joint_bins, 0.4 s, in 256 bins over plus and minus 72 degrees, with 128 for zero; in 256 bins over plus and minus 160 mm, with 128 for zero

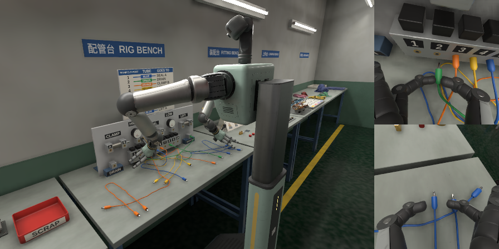R joints 86 12 -144 100 -77 1 8, 345 -321 31, -24 -63 -73, -97 22 13, 36, tips 0 -28 129, 23 103 129, 0 26 130, -23 101 131. L joints 79 58 -126 110 -9 -41 -152, 562 281 53, 63 -5 -77, 1 -100 8, 7, tips 0 16 129, 23 -104 128, 0 -9 131, -23 -103 128. Torso joints 869. Base. Camera -459 931 637, 67 -68 -29, -72 -70 -2

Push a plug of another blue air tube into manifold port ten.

128 128 128 128 128 128 128 65 128 131 128 128 128 128 128 126 128 128 128 128 128 128 128 127 128 129 128 0 128 128 128 128 128 128 128 128 128 128 128 128 128 128 128 128
